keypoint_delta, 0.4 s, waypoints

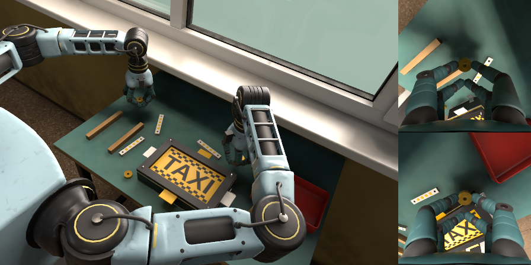R 168 629 514, 0 100 -1, 37 -1 -93, 19, tips 19 -17 130, 19 18 131, -19 5 126, -19 -5 126. L -139 637 747, 0 100 0, 94 0 35, 20, tips 19 18 131, 19 -18 131, -19 -7 128, -19 6 128. Base. Camera 731, 7 72 69, 100 -10 0

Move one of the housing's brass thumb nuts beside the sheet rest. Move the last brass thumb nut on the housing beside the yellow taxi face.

R509502530524499486472500517t500518492i501470484m500486492r500514492 L493567508487500491513500508t500490497i500516494m500505498r500495498 B500500500
